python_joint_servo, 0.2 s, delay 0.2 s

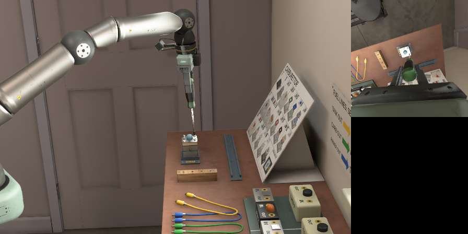R joints 3 56 0 36 1 85 43, 748 -42 252, 6 0 -100, 72 69 4, 32. Torso joints 579. Base. Camera -308 -1557 845, 51 78 -35, 82 -56 -5
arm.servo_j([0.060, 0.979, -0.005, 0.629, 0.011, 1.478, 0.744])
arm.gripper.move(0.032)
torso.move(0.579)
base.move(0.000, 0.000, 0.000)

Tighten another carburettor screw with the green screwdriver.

arm.servo_j([0.012, 0.988, -0.148, 0.631, 0.131, 1.472, 1.636])
arm.gripper.move(0.026)
